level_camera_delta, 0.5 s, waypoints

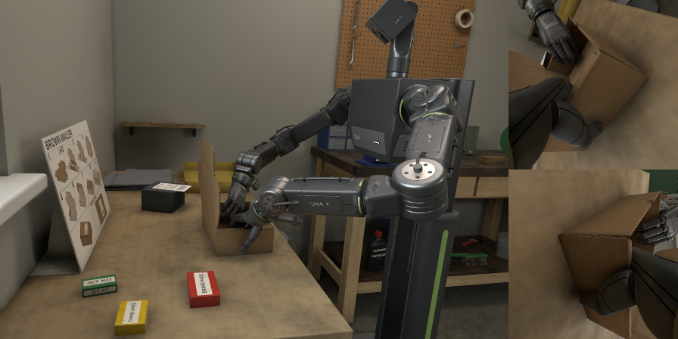R -74 402 1107, -63 77 -6, 33 19 -93, 6, tips 14 31 104, 17 49 104, 4 50 104, -10 50 102, -23 50 92. L -8 399 889, -31 95 -6, 31 4 -95, 4, tips 14 -35 101, 17 -51 104, 3 -52 104, -10 -53 101, -23 -55 92. Base. Camera 1221, 1 21 98, 100 -5 0

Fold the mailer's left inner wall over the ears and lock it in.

R500506499500500502494t500517494i500497498m500501500r500498500l500500500 L498511504492501538496t501490496i499501499m500499499r500501500l500500500
